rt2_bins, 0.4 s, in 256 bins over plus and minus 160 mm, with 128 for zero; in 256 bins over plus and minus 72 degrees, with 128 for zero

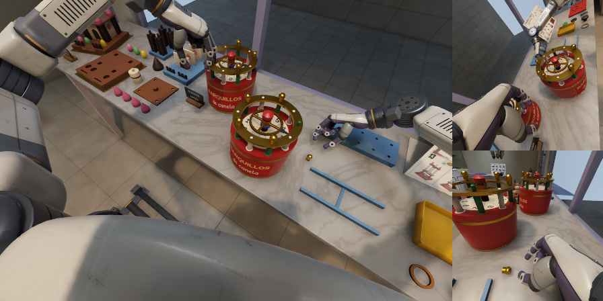R 551 -206 57, -43 34 -84, 61 79 1, 15, tips 15 26 124, 16 68 125, 6 44 74, -10 40 66, -21 39 60. L 547 217 272, 0 0 -100, -42 91 0, 37, tips 15 -21 124, 24 -73 126, 6 -73 125, -10 -40 66, -21 -39 59. Camera 118 18 550, 53 14 -84, 26 -97 0

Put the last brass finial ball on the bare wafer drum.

0 120 132 117 127 128 145 215 128 128 128 128 128 128 128 128 128 128 128 128 128 128 128 128 128 128 128 128 128 158 128 128 128 128 128 128 128 128 128 128 128 128 128 128 128
